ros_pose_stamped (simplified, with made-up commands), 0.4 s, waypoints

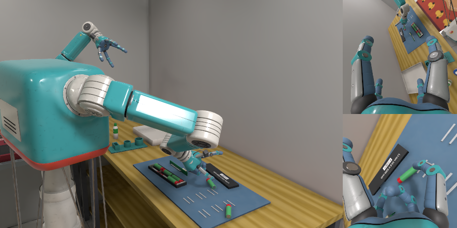R 492 -317 68, 66 -35 -67, -59 31 -75, 67, tips 0 -98 106, 43 0 123, 0 -17 79, -43 0 123. L 460 297 507, 14 -81 -57, -97 0 -25, 126, tips 0 73 123, 73 0 123, 0 -73 123, -73 0 123. Camera -359 -981 619, 67 69 -27, 72 -69 1
right_pose: {position: {x: 0.4923, y: -0.3175, z: 0.0680}, orientation: {x: -0.469, y: 0.783, z: -0.351, w: 0.210}}
right_gripper: {position: 0.0671}
right_thumb: {thumb_x: 0.0000, thumb_y: -0.0975, thumb_z: 0.1057}
right_index: {index_x: 0.0432, index_y: 0.0000, index_z: 0.1230}
right_middle: {middle_x: 0.0000, middle_y: -0.0170, middle_z: 0.0790}
right_ring: {ring_x: -0.0431, ring_y: 0.0000, ring_z: 0.1233}
left_pose: {position: {x: 0.4595, y: 0.2974, z: 0.5072}, orientation: {x: 0.586, y: -0.667, z: 0.395, w: 0.239}}
left_gripper: {position: 0.1261}
left_thumb: {thumb_x: 0.0000, thumb_y: 0.0727, thumb_z: 0.1231}
left_index: {index_x: 0.0728, index_y: 0.0000, index_z: 0.1231}
left_middle: {middle_x: 0.0000, middle_y: -0.0728, middle_z: 0.1231}
left_ring: {ring_x: -0.0728, ring_y: 0.0000, ring_z: 0.1231}

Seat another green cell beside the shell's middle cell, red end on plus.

right_pose: {position: {x: 0.4933, y: -0.3174, z: 0.0629}, orientation: {x: -0.469, y: 0.783, z: -0.351, w: 0.210}}
right_gripper: {position: 0.0669}
right_thumb: {thumb_x: 0.0000, thumb_y: -0.0980, thumb_z: 0.1052}
right_index: {index_x: 0.0434, index_y: 0.0000, index_z: 0.1230}
right_middle: {middle_x: 0.0000, middle_y: -0.0170, middle_z: 0.0789}
right_ring: {ring_x: -0.0435, ring_y: 0.0000, ring_z: 0.1229}
